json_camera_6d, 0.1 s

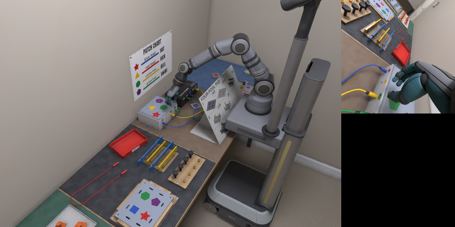R 10 -64 1549, 1 66 75, -77 48 -42, 21, tips 12 23 105, 20 56 105, 5 56 105. Base. Camera 1093, -1 -77 -64
{"arm": {"position": [0.010, -0.064, 1.549], "rotation": [0.635, 0.576, -0.516, -0.773, 0.477, -0.418], "gripper": 0.021, "thumb": [0.012, 0.023, 0.105], "index": [0.020, 0.056, 0.105], "middle": [0.005, 0.056, 0.105]}, "base": [0.000, 0.000, 0.000]}

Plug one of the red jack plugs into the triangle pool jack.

{"arm": {"position": [-0.003, -0.071, 1.546], "rotation": [0.479, 0.655, -0.585, -0.875, 0.298, -0.383], "gripper": 0.021, "thumb": [0.012, 0.022, 0.105], "index": [0.020, 0.056, 0.105], "middle": [0.005, 0.056, 0.105]}, "base": [0.000, 0.000, 0.000]}
